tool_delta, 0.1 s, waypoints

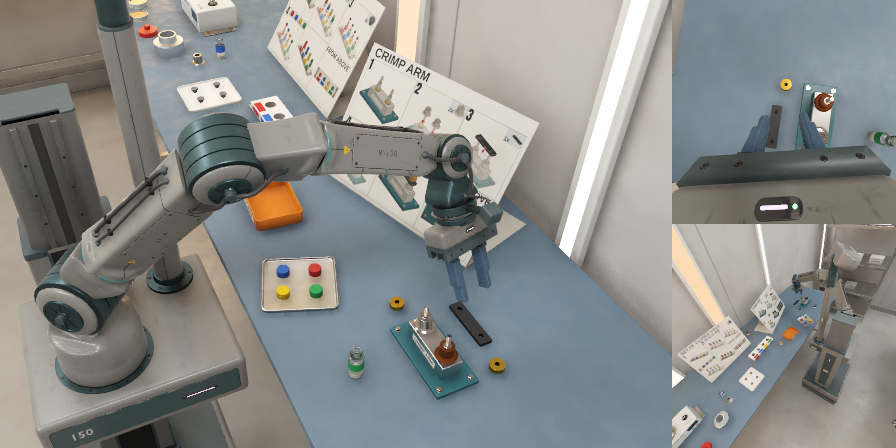R 225 806 779, 27 90 -36, -79 -1 -61, 42. Base. Camera 929, 0 65 76, 100 0 0

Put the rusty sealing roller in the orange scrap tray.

R507523502508499484500 B500500500
